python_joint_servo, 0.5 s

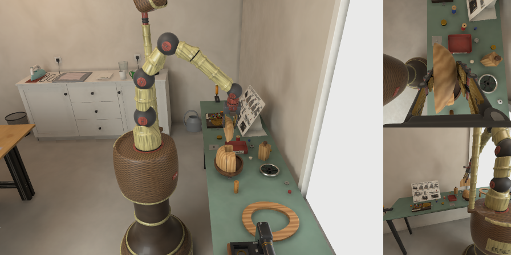R joints -19 5 23 104 28 55 66, 457 257 295, -17 34 -92, 90 43 -1, 49. Torso joints 265. Base. Camera 865 -1172 1083, -37 80 -48, 91 40 -3
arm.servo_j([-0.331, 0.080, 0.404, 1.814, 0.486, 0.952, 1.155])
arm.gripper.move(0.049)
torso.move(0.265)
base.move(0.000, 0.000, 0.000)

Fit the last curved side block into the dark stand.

arm.servo_j([-0.335, 0.079, 0.402, 1.815, 0.478, 0.951, 1.165])
arm.gripper.move(0.038)
base.move(0.012, -0.048, -0.035)
